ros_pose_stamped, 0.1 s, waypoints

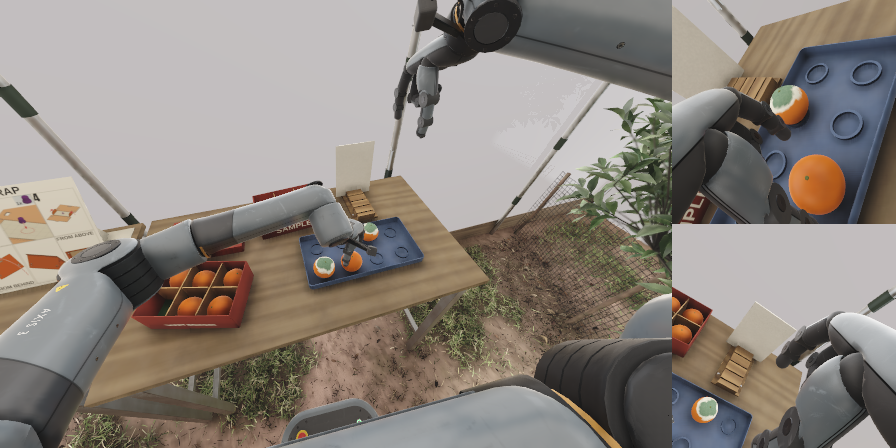R 524 -243 469, 0 0 -100, 100 -1 0, 43, tips 17 6 124, 27 86 125, 6 44 75, -13 40 67. L 505 -140 114, -1 0 -100, -83 56 1, 51, tips 17 0 124, 28 -91 125, 6 -43 74, -13 -40 67. Base. Head -12 47. Camera 128 -16 640, 67 -14 -73, -20 -98 0
right_pose: {position: {x: 0.5240, y: -0.2429, z: 0.4686}, orientation: {x: -0.709, y: -0.705, z: 0.002, w: 0.000}}
right_gripper: {position: 0.0429}
right_thumb: {thumb_x: 0.0166, thumb_y: 0.0058, thumb_z: 0.1238}
right_index: {index_x: 0.0272, index_y: 0.0865, index_z: 0.1251}
right_middle: {middle_x: 0.0056, middle_y: 0.0439, middle_z: 0.0747}
right_ring: {ring_x: -0.0131, ring_y: 0.0403, ring_z: 0.0666}
left_pose: {position: {x: 0.5051, y: -0.1402, z: 0.1139}, orientation: {x: 0.469, y: -0.883, z: -0.002, w: 0.005}}
left_gripper: {position: 0.0505}
left_thumb: {thumb_x: 0.0166, thumb_y: -0.0004, thumb_z: 0.1238}
left_index: {index_x: 0.0276, index_y: -0.0914, index_z: 0.1253}
left_middle: {middle_x: 0.0056, middle_y: -0.0434, middle_z: 0.0743}
left_ring: {ring_x: -0.0131, ring_y: -0.0401, ring_z: 0.0667}
base: {forward: 0.0000, left: 0.0000, turn_left: 0.000}
head: {pan: -0.202, tilt: 0.816}

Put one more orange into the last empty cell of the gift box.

right_pose: {position: {x: 0.5238, y: -0.2430, z: 0.4680}, orientation: {x: -0.709, y: -0.705, z: 0.002, w: 0.000}}
right_gripper: {position: 0.0438}
right_thumb: {thumb_x: 0.0165, thumb_y: 0.0060, thumb_z: 0.1238}
right_index: {index_x: 0.0268, index_y: 0.0867, index_z: 0.1251}
right_middle: {middle_x: 0.0056, middle_y: 0.0439, middle_z: 0.0748}
right_ring: {ring_x: -0.0132, ring_y: 0.0403, ring_z: 0.0667}
left_pose: {position: {x: 0.5149, y: -0.1422, z: 0.0839}, orientation: {x: 0.472, y: -0.882, z: -0.002, w: 0.003}}
left_gripper: {position: 0.0502}
left_thumb: {thumb_x: 0.0167, thumb_y: -0.0003, thumb_z: 0.1238}
left_index: {index_x: 0.0274, index_y: -0.0916, index_z: 0.1252}
left_middle: {middle_x: 0.0056, middle_y: -0.0434, middle_z: 0.0740}
left_ring: {ring_x: -0.0133, ring_y: -0.0399, ring_z: 0.0659}
base: {forward: 0.0002, left: 0.0000, turn_left: 0.000}
